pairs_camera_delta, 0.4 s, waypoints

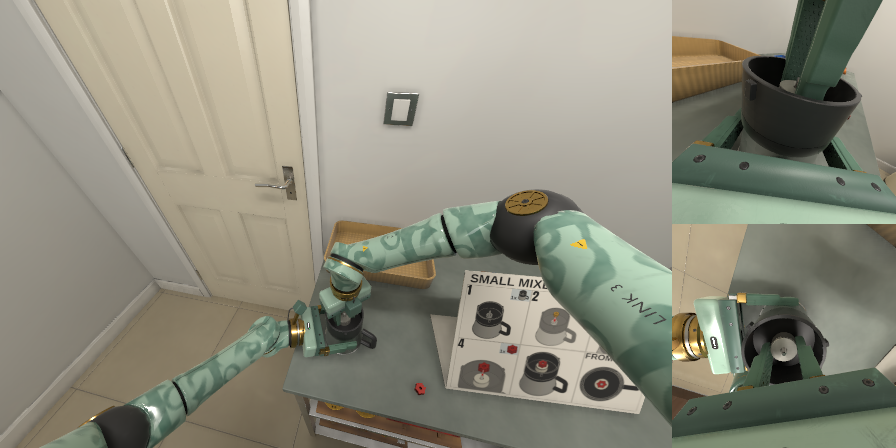R 22 235 594, 0 76 65, 88 -31 36, 32. L 28 277 631, 96 1 30, 23 62 -75, 94. Base. Head 3 40. Camera 669, 0 -77 -64

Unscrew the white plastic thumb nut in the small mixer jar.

R: position x=+0 y=+0 z=+0 rotation rx=+0.0 ry=+0.2 rz=-0.3 grip=+10 | L: position x=+0 y=+0 z=+0 rotation rx=-0.4 ry=-0.1 rz=+0.1 grip=-10 | base forward=+0 left=+1 turn_left=+0.0 | head pan=+0.1 tilt=+0.0
